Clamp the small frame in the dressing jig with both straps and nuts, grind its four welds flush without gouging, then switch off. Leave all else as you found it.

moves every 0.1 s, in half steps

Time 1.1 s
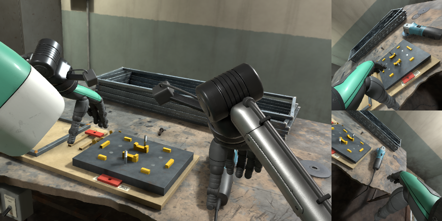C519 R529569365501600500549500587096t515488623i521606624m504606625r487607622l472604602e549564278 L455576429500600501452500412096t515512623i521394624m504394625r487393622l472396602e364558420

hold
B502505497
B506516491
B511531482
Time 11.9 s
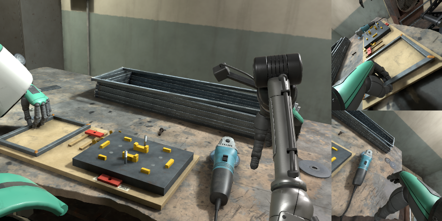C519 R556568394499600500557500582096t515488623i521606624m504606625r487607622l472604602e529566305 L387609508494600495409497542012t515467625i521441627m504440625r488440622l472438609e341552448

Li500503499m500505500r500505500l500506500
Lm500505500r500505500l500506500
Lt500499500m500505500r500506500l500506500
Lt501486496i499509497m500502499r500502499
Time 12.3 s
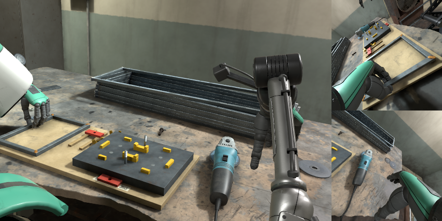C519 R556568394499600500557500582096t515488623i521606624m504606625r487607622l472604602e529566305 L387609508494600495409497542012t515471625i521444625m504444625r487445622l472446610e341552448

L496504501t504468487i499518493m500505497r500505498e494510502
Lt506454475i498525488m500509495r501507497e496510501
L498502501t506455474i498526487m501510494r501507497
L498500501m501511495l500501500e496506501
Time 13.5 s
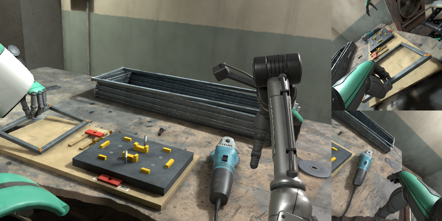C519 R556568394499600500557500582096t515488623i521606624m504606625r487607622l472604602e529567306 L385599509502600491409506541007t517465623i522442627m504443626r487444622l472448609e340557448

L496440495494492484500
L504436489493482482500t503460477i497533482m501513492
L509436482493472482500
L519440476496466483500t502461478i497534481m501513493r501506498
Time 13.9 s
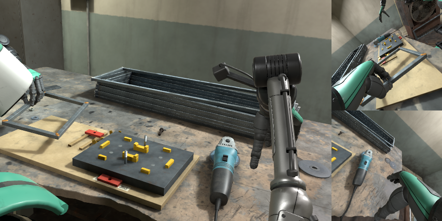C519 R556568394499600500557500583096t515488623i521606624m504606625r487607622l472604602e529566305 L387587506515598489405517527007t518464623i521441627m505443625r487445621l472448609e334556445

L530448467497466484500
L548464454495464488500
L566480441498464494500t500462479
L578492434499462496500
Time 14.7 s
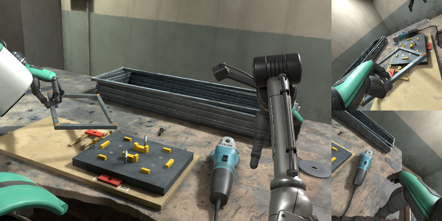C519 R556568394499600500557500582096t515488623i521606624m504606625r487607622l472604602e529566305 L415581483524597500406523475007t518464623i521441627m504443625r487446622l472448609e316563433

L581496431499462496500
L582496430500462497500t499462479i497535481r501507497
L582496430500462497500
L582498430500462497500e542460527
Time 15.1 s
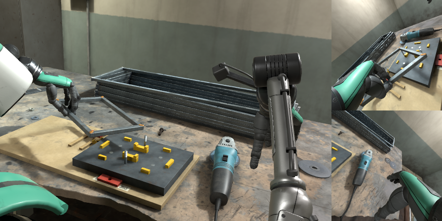C519 R556568394500600500557500582096t515488623i521606624m504606625r487607622l472604602e529566305 L432581470523597507416524451007t518464623i521441627m504443625r487446622l472448609e319561436

L581498431500462497500e558446534
L579496433502462496500t498462480e575438536
L582498433500460497500
L582502436500460497500
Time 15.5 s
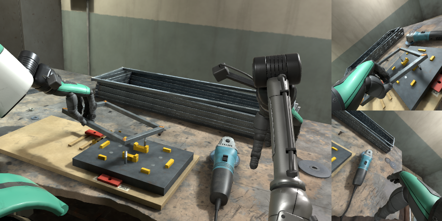C519 R556568394500600500557500582096t515488623i521606624m504606625r487607622l472604602e529566305 L450581456521597513433524430007t517464623i521441627m504443625r487445622l472448609e335548444

L580508437500462497500
L576516441503462497500e637442512
L571522445502462499500e639450500
L557522456502470499500e618466491
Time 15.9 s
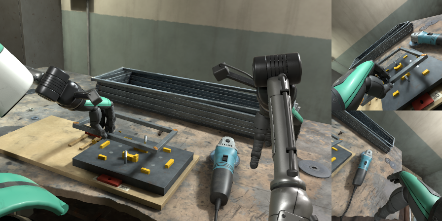C519 R556568394500600500557500582096t515488623i521606624m504606625r487607622l472604602e529566305 L465585445517597518453524415007t517464623i521441627m504443625r487445622l472448609e363536447

L542518466502478499500t498462479i497535480m501514492
L523508481503488497500
hold
Lt497462480
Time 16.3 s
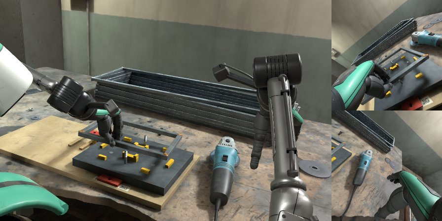C519 R556569394499600500557500582096t515488623i521606624m504606625r487607622l472604602e529566305 L469587441516597520460525412007t517464623i522442627m506443625r487445622l472448609e375534445

hold
hold
hold
hold
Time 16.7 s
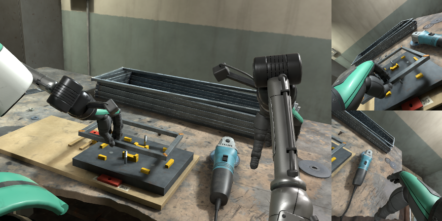C519 R556568394499600500557500582096t515488623i521606624m504606625r487607622l472604602e529566305 L469587442516597520460525412007t516465623i522442627m506443625r487445622l472448609e375534445

L499494498
L499494498503498497500
hold
L500496500502500499500
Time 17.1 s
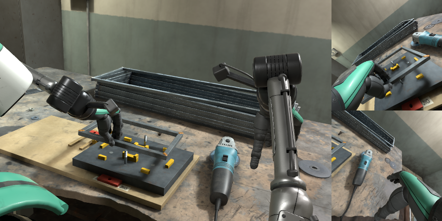C519 R556568394499600500557500582096t515488623i521606624m504606625r487607622l472604602e529566305 L469587442517596521461526412007t516465623i522442627m506443625r487445622l472448609e375534445

hold
Lt497462480r502509496l501495500
hold
Lm499513493
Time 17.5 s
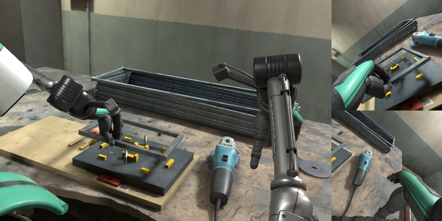C519 R556568394499600500557500582096t515488623i521606624m504606625r487607622l472604602e529566305 L469587442516597520460525412007t516465623i522442627m506443625r488445622l473444609e375534445

Lt498462480
hold
hold
hold
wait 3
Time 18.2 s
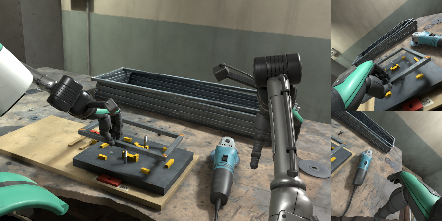C519 R556568394499600500557500582096t515488623i521606624m504606625r487607622l472604602e529566305 L469587442516597520460525412007t515465623i522442627m504443625r488444622l473443609e375534445

L497504497503504495500
L496512495504510489500
L495520494504514483500
L495522494504516483500
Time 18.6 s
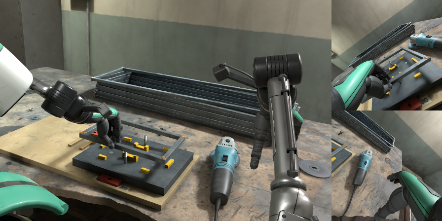C519 R556568394499600500557500582096t515488623i521606624m504606625r487607622l472604602e529566305 L469589441524595521457529415007t515465623i522442627m504443625r488444622l473443609e371536447

L498526494504512489500
L499528496502506493500
L499528498e503508503
L499526498
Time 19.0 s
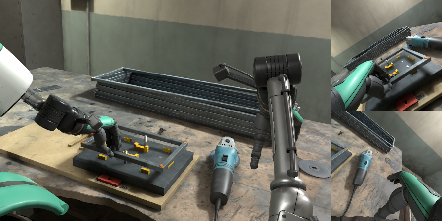C519 R556569394499600500557500582096t515488623i521606624m504606625r487607622l472604602e529566305 L469596441530593520454532417007t515465623i522442627m504443625r488445622l473443609e369540449

L499514498
hold
hold
L499496498
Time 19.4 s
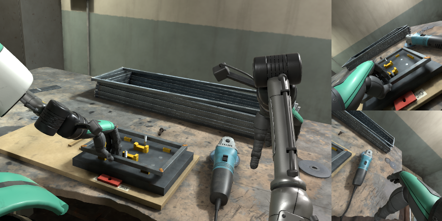C519 R556568394499600500557500582096t515488623i521606624m504606625r487607622l472604602e529566305 L469598440530593520454532417008t515465623i522442627m504443625r488444622l473443609e370540449

hold
hold
hold
L499500498
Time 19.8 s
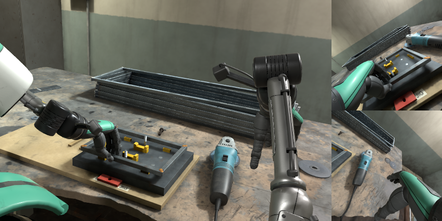C519 R556568394499600500557500582096t515488623i521606624m504606625r487607622l472604602e529566305 L469598440530593520454532417008t515465623i522442627m504443625r488444622l473443609e370540449

L499504498
L499508498
L500508500
L500508500
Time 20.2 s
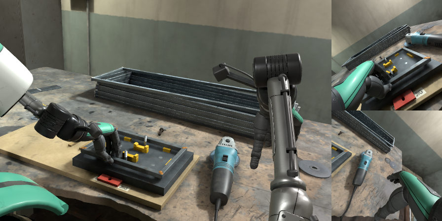C519 R556569394499600500557500582096t515488623i521606624m504606625r487607622l472604602e529566305 L469600440529593520454532417007t515465623i522442627m504443625r488444622l473443609e371541449

L497508500
L497510500
L497510500500500497500
hold
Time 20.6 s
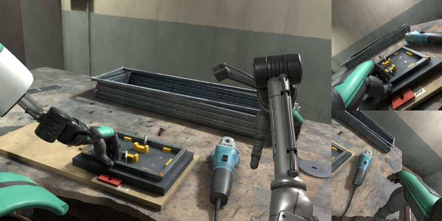C519 R556569394499600500557500582096t515488623i521606624m504606625r487607622l472604602e529566305 L469602441530593520454532417007t515465623i522442627m504443625r488444622l473443609e371543450

L499496498502500499500
hold
hold
hold
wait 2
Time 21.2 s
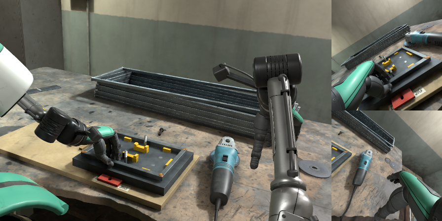C519 R556569394499600500557500582096t515488623i521606624m504606625r487607622l472604602e529566305 L469602441530593520454532417007t515465623i522442627m504443625r488444622l473443609e371543450

L499498498500500500500t500467484i497529485m501511494r501508497
Lt498485495i499513495m500505498r500503499
Lt500501500i500499500m500499500r500499500
Lt500501500i500499500l500499500
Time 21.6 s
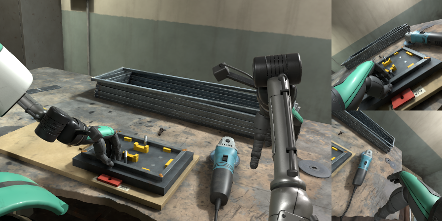C519 R556568394499600500557500582096t515488623i521606624m504606625r487607622l472604602e529566305 L469602440530593519454532417011t515466624i522440627m503442626r488443623l473443609e371543450

Lt500502500i500499500m500499500r500499499l500497500
Lt500502499i500499499m500498499r500498499l500496500
Lt500504500i500496499m500496499r500495500l500494500
Lt500510500i499489498m500491499r500488500l500489500
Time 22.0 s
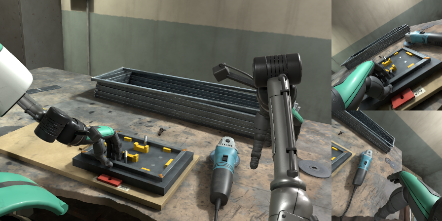C519 R556568394499600500557500582096t515488623i521606624m504606625r487607622l472604602e529566305 L469602440530593520454532417016t515469623i522437626m504438625r488439622l473438609e371543450

Lt499511501i499492499r500491500l500492500
Lt499511501i499496499l500494500
Lt499509502i500501500
Lt499508502r499500500
Lt499508502
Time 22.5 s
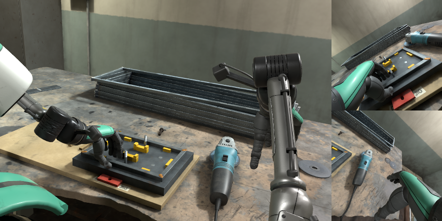C519 R556568394499600500557500582096t515488623i521606624m504606625r487607622l472604602e529566305 L469601441530593520454533417028t515474624i521432625m503432625r488431622l473430610e371543450

L497500500
L499498498
L499484498t499508501
L498468501
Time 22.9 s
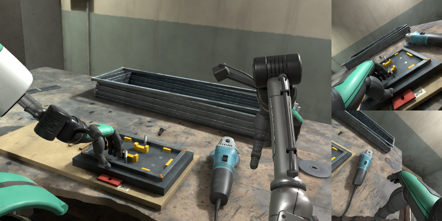C519 R556569394499600500557500582096t515488623i521606624m504606625r487607622l472604602e529566305 L469600440530593520454532417033t514480625i521432625m503432625r487432622l473430610e370542450

L494454505498500504500t500499500
L490450506495500512500t501493499
L487458509491498521500t501492499
L485470510489498528500e500472487
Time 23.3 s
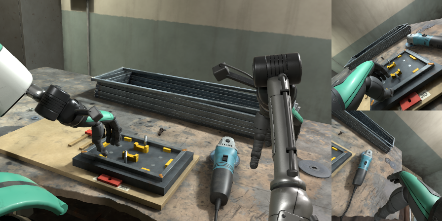C519 R556568394500600500557500582096t515488623i521606624m504606625r487607622l472604602e529566305 L467591442523596517452526416030t515477624i521432625m503432625r487432622l473430610e367539448

L487478509488500529500
L487482509490500525500
L491488505493500516500
hold
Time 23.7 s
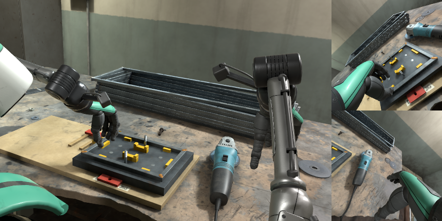C519 R556568394499600500557500582096t515488623i521606624m504606625r487607622l472604602e529566305 L464588443506599509450511414028t515475624i521432625m503432625r487432622l473430610e368535447

hold
hold
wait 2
L498502501
hold
